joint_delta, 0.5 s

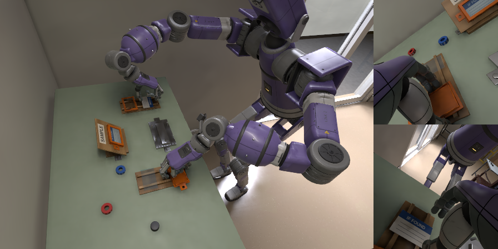R joints 132 18 -117 47 -46 108 36, 552 -164 57, 0 0 -100, -99 16 0, 49, tips 15 15 124, 23 79 125, 6 79 125, -10 40 66. L joints 113 54 -87 109 51 -66 60, 580 189 24, 0 0 -100, -100 5 0, 61, tips 15 -9 124, 24 -84 125, 6 -85 126, -10 -40 66. Torso joints 310. Camera 794 545 690, -37 -58 -72, -89 44 10

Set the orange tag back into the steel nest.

R500500500500500500500501t500500500i500500500m500500500r500500500 L493499499497493505502489t500494500i500505500m500505500r500500500
